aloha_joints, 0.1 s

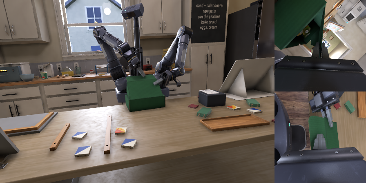R joints 17 -3 39 128 12 38 -82, 332 -51 1022, 22 51 -83, 97 -1 26, 0. L joints 6 30 3 131 93 50 -36, 395 10 961, 29 -92 -28, 66 -2 75, 7. Torso joints 479. Base. Camera 1319 -301 1142, -96 19 -22, 21 98 -6
[0.105, 0.522, 0.060, 2.292, 1.631, 0.869, -0.628, 0.06, 0.288, -0.045, 0.676, 2.235, 0.207, 0.662, -1.431, 0.00, 0.479, 0.000, 0.000, 0.000]

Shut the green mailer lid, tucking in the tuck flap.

[0.106, 0.523, 0.061, 2.288, 1.637, 0.871, -0.611, 0.00, 0.292, 0.025, 0.664, 2.301, 0.180, 0.554, -1.446, 0.00, 0.479, 0.000, 0.000, 0.000]
